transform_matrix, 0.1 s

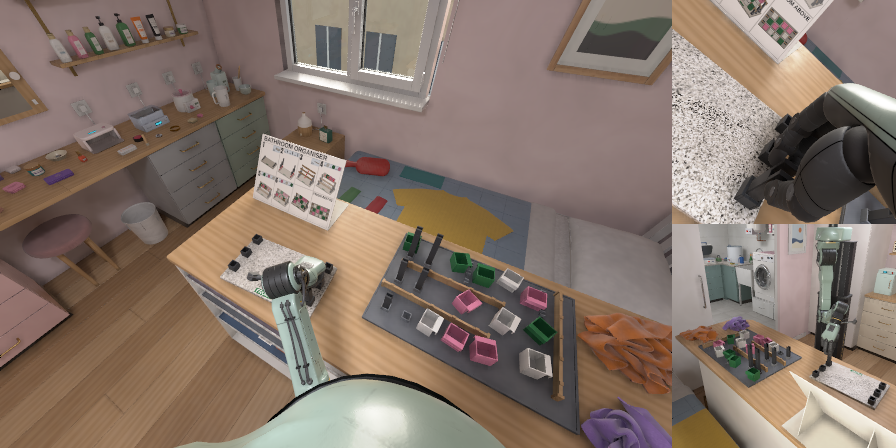R 468 262 109, -2 0 -100, 100 -2 -2, 15, tips 20 38 148, 30 73 150, 8 72 149, -13 52 67. Base. Camera 104 28 844, 64 24 -73, 35 -94 0
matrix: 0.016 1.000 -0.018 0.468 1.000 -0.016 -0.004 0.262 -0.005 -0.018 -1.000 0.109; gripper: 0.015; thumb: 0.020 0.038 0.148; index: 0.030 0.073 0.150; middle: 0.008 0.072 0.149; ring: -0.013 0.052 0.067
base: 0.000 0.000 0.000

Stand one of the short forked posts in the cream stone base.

matrix: 0.016 1.000 -0.019 0.468 1.000 -0.016 -0.006 0.261 -0.007 -0.019 -1.000 0.104; gripper: 0.000; thumb: 0.020 0.055 0.143; index: 0.029 0.066 0.148; middle: 0.008 0.063 0.146
